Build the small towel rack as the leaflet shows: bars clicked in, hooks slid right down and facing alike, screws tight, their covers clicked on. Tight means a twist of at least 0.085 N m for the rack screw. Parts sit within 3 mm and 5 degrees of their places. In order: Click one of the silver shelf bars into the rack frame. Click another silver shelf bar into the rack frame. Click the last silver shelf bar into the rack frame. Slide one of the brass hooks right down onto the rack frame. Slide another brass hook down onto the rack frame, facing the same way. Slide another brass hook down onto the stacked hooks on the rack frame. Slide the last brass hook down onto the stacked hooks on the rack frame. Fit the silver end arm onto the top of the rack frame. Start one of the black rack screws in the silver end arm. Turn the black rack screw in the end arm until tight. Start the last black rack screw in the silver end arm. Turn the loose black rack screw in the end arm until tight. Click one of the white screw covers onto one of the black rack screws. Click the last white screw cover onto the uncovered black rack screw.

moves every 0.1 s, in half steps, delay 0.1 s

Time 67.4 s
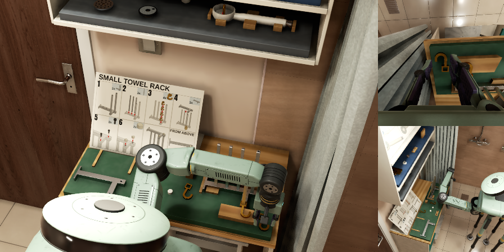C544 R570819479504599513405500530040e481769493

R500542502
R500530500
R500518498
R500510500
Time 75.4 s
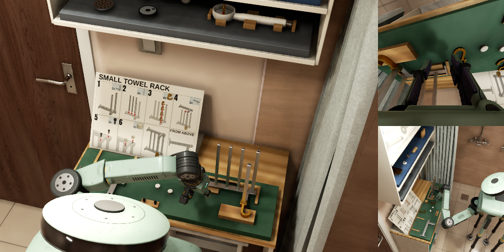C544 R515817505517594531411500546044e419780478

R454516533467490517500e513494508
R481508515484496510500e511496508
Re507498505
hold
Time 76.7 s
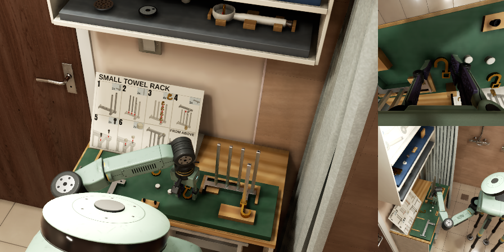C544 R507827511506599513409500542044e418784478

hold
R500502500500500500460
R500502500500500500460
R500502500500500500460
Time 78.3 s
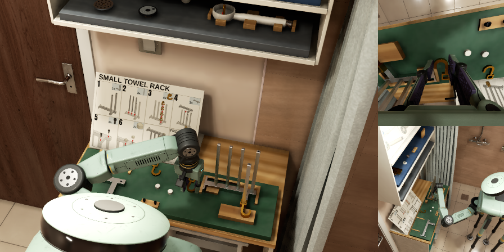C544 R512813508505599513408500538033e422776479

R577396466500488498500
R577396464500488498500e580442517
R575396464500490500500e585446514
R575394466500492500500e587438502
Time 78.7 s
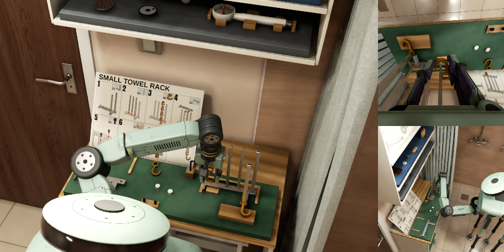C544 R528791501505599513404501529033e437758482

R577398466500492500500
R585416464500494500500
R592438461
R581470467502498500500e585480500
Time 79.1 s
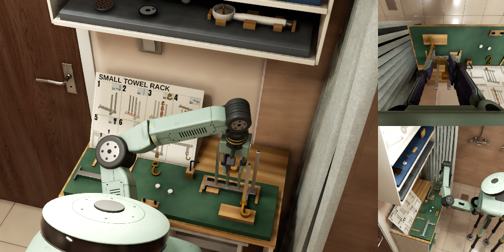C544 R542772495504599513403500525033e456745481

R563492474e564496503
R535504486
hold
R502500498
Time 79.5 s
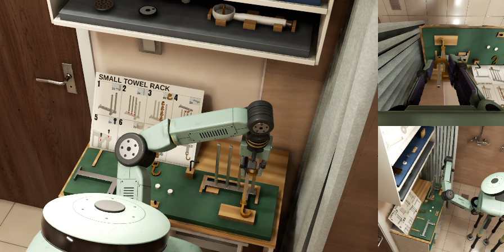C544 R556769489503599514403500524033e470742481

hold
hold
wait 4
R500502500
R498506500500498500500
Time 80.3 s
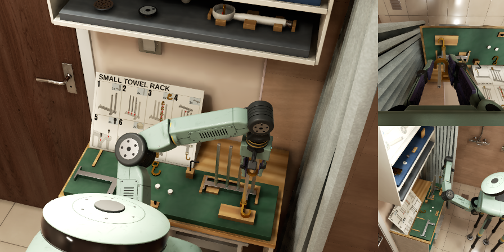C544 R556769489503599514403500524033e470742481

R498510500
R500510500
R500508500
R500508500
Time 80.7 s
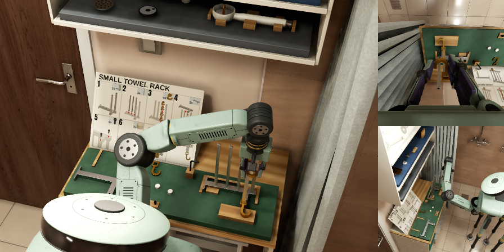C544 R556771489503599514403500523033e469743481

R500508500
hold
hold
hold
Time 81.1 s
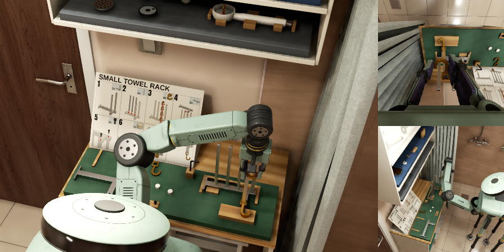C544 R556772489503599514403500523033e469743482

R500530500
R500564500
R498594500
R500604500
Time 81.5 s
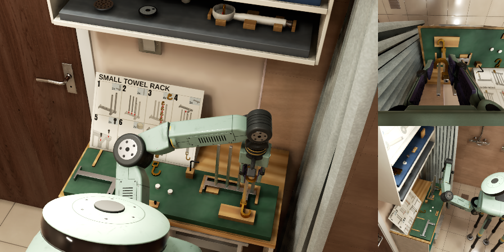C544 R556778489503599514403500523033e468746483

R500610500
R500614500
R500612500
R500604498
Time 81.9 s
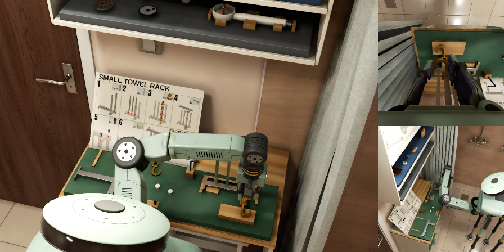C544 R556801489503599514403500523033e465755488

R500574498
R498544500
R500518500
R500508500
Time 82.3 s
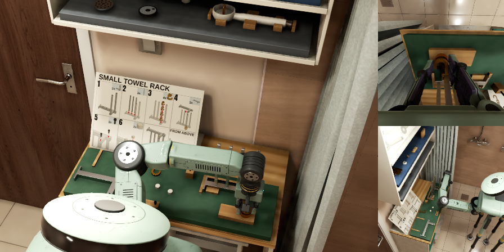C544 R556818489503599514403500523033e464763491

hold
R500502500
R500500500
hold
R500500500500500500511
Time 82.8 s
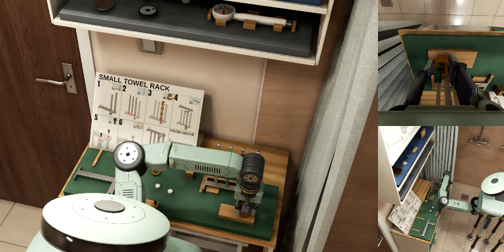C544 R556819489503599514403500523033e464763491

hold
hold
hold
hold
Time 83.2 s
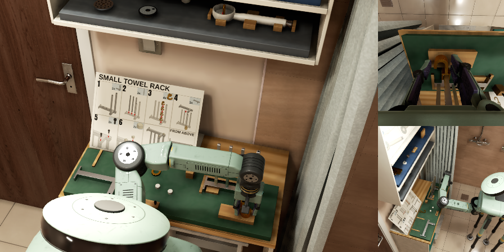C544 R556819489503599514403500523044e464763491

hold
R489478492504500499500
R471460489511502496500
R432466509529510487500e405504486
R394488539546514479500e352532475
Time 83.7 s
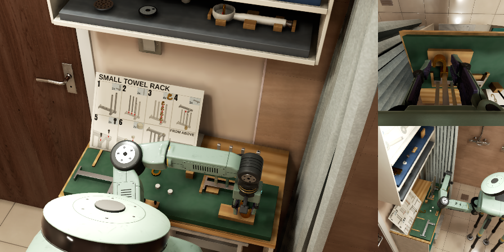C544 R553815488505598517403500524044e461760490

R374498560550512480500e327542457
R378498563545508485500e336538436
R381500569532500493500
R380502577518492499500e378520419
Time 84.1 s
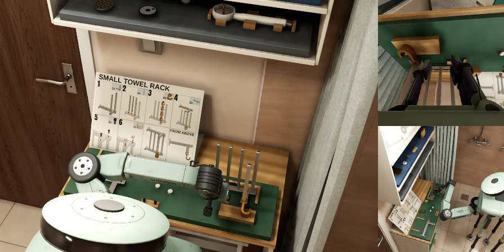C544 R530813498520586547406504533044e429768482

R385502582508486501500
R387504582501484504500
R393508579493486507500
R402510575485490508500
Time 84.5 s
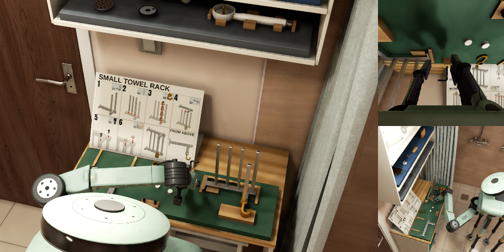C544 R505813514516582555403501526044e407773466

R413514569472494510500
R420518568460498511500
R429520563449502514500e529502535
R438522557447506511500
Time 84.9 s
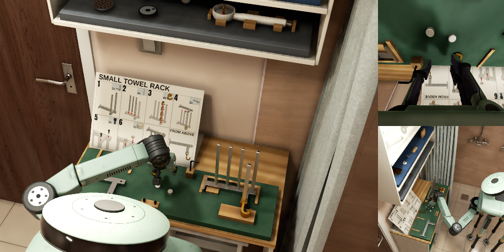C544 R486816529508592539402500522044e403775462

R462514536464504508500
R486506514485502504500
R498500502
R500500500500500502500
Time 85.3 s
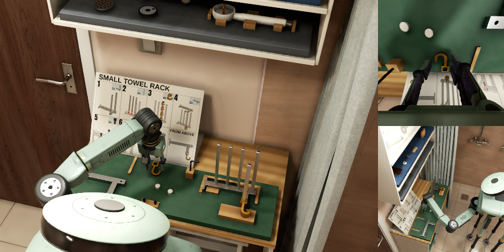C544 R478819537504599513403501524044e409775469

hold
hold
hold
R500518500
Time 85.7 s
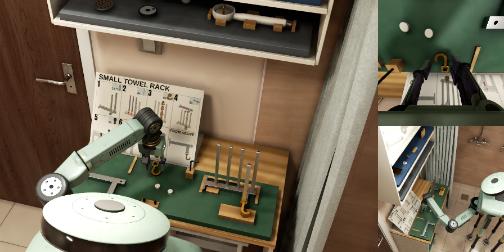C544 R477819537503599513403500525044e410775469

R500536500
R500540500
R500532500
R500520498
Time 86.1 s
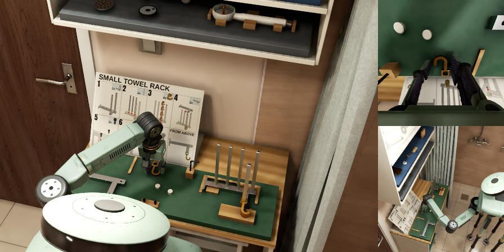C544 R477825537503599513403500524044e409778469

R500510500
hold
R500502500500500500460
R500502500500500500460
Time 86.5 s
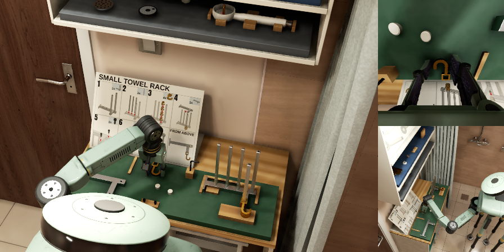C544 R477827537503599513403500524044e409779469

R502502500500500500460
R504502501500500498460
hold
R502502500
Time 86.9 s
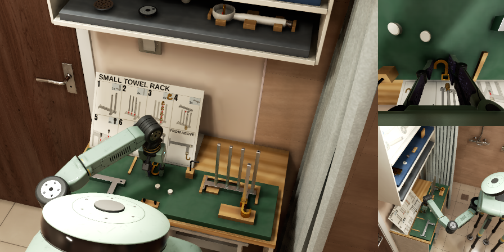C544 R477827537503599513403500524034e409779469

hold
hold
hold
hold
